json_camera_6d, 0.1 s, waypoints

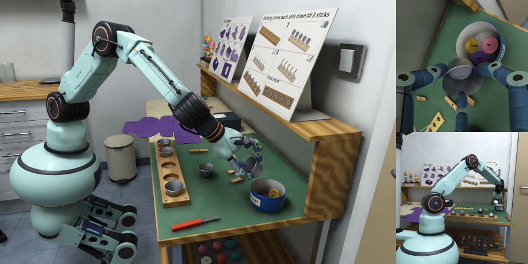R 154 100 776, 68 62 40, -71 70 13, 50, tips 0 -32 146, 29 16 147, -29 17 146. Base. Camera 503, -1 -93 -38
{"arm": {"position": [0.154, 0.100, 0.776], "rotation": [0.202, 0.371, -0.906, -0.707, 0.695, 0.127], "gripper": 0.050, "thumb": [0.000, -0.032, 0.146], "index": [0.029, 0.016, 0.147], "middle": [-0.029, 0.017, 0.146]}, "base": [0.000, 0.000, 0.000]}

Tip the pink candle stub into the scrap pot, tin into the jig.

{"arm": {"position": [0.029, 0.109, 0.833], "rotation": [0.211, 0.372, -0.904, -0.939, 0.335, -0.081], "gripper": 0.036, "thumb": [0.000, -0.024, 0.144], "index": [0.019, 0.010, 0.143], "middle": [-0.018, 0.011, 0.143]}, "base": [0.000, 0.000, 0.000]}
